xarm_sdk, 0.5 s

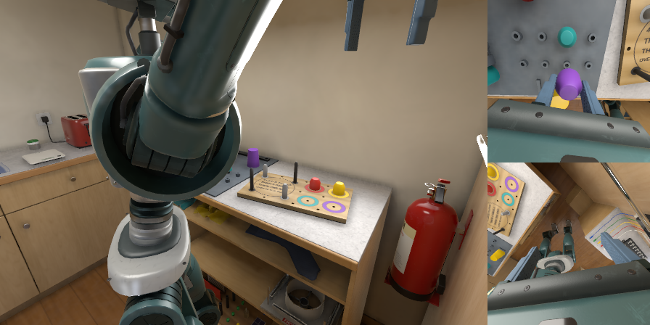R 360 -209 1374, 0 0 -100, 0 -100 0, 110. L 230 502 992, 0 0 -100, 39 -92 0, 42. Base. Camera 53 -533 1341, 26 89 -37, 96 -29 -2
right.set_servo_cartesian([360.1, -209.2, 1374.2, -180.0, 0.0, 0.0])
right.set_gripper_position(850)
left.set_servo_cartesian([230.3, 501.9, 992.2, -180.0, 0.1, 23.1])
left.set_gripper_position(327)
base.move(0.0, 0.0, 0.0)

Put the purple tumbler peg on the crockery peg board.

right.set_servo_cartesian([360.2, -209.1, 1374.2, -180.0, 0.0, 0.0])
left.set_servo_cartesian([313.9, 405.4, 987.9, -180.6, 0.2, 21.7])
left.set_gripper_position(252)
base.move(-0.1, 0.0, 0.0)
